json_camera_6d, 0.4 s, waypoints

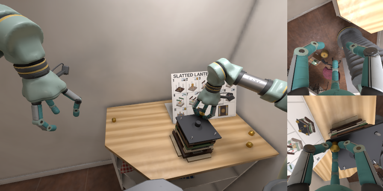R 292 92 628, -1 79 61, -62 47 -62, 19, tips 0 -18 146, 15 9 146, -15 8 146. L -256 65 392, 0 79 61, 93 -22 29, 63, tips 0 40 147, 35 -20 147, -35 -20 147. Base. Camera 607, 0 -79 -61
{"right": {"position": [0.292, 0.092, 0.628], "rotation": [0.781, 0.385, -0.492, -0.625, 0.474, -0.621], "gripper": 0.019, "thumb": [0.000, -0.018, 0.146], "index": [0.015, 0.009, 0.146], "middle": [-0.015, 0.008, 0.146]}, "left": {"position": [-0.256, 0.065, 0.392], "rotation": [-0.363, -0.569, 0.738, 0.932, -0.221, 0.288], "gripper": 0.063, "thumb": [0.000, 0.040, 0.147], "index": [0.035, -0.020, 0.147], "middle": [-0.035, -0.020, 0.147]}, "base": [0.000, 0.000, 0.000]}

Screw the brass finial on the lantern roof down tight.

{"right": {"position": [0.292, 0.091, 0.627], "rotation": [0.406, 0.561, -0.721, -0.914, 0.250, -0.320], "gripper": 0.004, "thumb": [0.000, -0.004, 0.139], "index": [-0.002, -0.002, 0.136], "middle": [0.001, -0.004, 0.136]}, "left": {"position": [-0.256, 0.065, 0.391], "rotation": [-0.363, -0.569, 0.738, 0.932, -0.221, 0.288], "gripper": 0.064, "thumb": [0.000, 0.041, 0.147], "index": [0.035, -0.020, 0.147], "middle": [-0.035, -0.020, 0.147]}, "base": [0.000, 0.000, 0.000]}
